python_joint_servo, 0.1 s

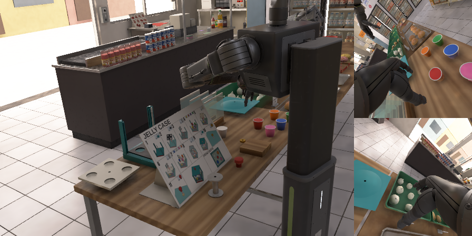R joints -66 115 38 55 134 -38 -29, 572 -582 292, -1 0 -100, 100 0 -1, 81, tips 13 -10 103, 18 89 104, 3 90 105, -11 90 102, -24 88 86. L joints 67 -3 -100 92 40 -52 36, 373 -220 162, 9 1 -100, -33 94 -2, 45, tips 13 0 105, 12 -78 105, 5 -37 62, -8 -34 55, -19 -34 49. Torso joints 850. Base. Camera -721 1066 763, 74 -56 -37, -62 -78 -8
right.servo_j([-1.146, 2.014, 0.656, 0.968, 2.342, -0.664, -0.503])
right.gripper.move(0.081)
right.move_thumb(0.013, -0.010, 0.103)
right.move_index(0.018, 0.089, 0.104)
right.move_middle(0.003, 0.090, 0.105)
right.move_ring(-0.011, 0.090, 0.102)
right.move_little(-0.024, 0.088, 0.086)
left.servo_j([1.165, -0.053, -1.738, 1.599, 0.706, -0.916, 0.631])
left.gripper.move(0.045)
left.move_thumb(0.013, 0.000, 0.105)
left.move_index(0.012, -0.078, 0.105)
left.move_middle(0.005, -0.037, 0.062)
left.move_ring(-0.008, -0.034, 0.055)
left.move_little(-0.019, -0.034, 0.049)
torso.move(0.850)
base.move(0.000, 0.000, 0.000)

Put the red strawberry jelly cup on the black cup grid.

right.servo_j([-1.145, 2.014, 0.655, 0.969, 2.342, -0.665, -0.502])
left.servo_j([0.987, -0.203, -1.726, 1.355, 0.584, -0.892, 0.484])
left.move_index(0.012, -0.079, 0.105)
left.move_ring(-0.008, -0.034, 0.056)
left.move_little(-0.018, -0.034, 0.049)
